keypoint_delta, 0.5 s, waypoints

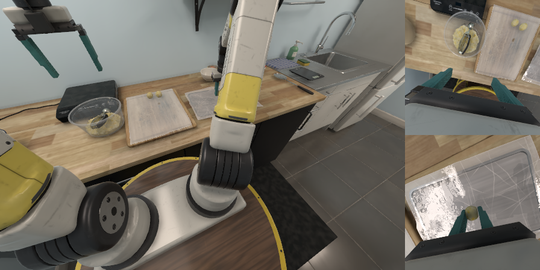R 104 436 755, -4 99 13, 97 0 23, 31. L -395 173 441, 0 100 0, 91 0 41, 110. Camera 496, 0 73 68, 100 0 0

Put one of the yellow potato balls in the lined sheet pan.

R518537503506501502497500500 L500500500500500501500500501
